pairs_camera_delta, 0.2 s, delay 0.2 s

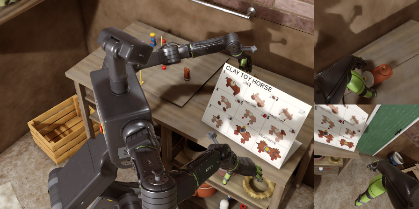R 295 261 1386, 3 71 70, 95 -23 19, 96, tips 15 -12 123, 21 106 124, 4 106 125, -13 107 122, -28 104 102. L 437 -156 1946, 8 88 47, -62 41 -67, 84, tips 15 3 124, 21 -96 126, 4 -96 126, -12 -97 121, -27 -97 106. Base. Camera 1359, -3 -72 -70

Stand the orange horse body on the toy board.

R: position x=+0 y=+0 z=+0 rotation rx=+0.0 ry=+0.0 rz=+0.0 | L: position x=+3 y=+30 z=+15 rotation rx=-0.2 ry=+0.1 rz=-0.1 grip=-1 thumb thumb_x=+0 thumb_y=+1 thumb_z=+0 index index_x=+0 index_y=+0 index_z=+0 middle middle_x=+0 middle_y=+0 middle_z=+0 little little_x=+0 little_y=+0 little_z=+0 | base forward=+0 left=+0 turn_left=+0.0
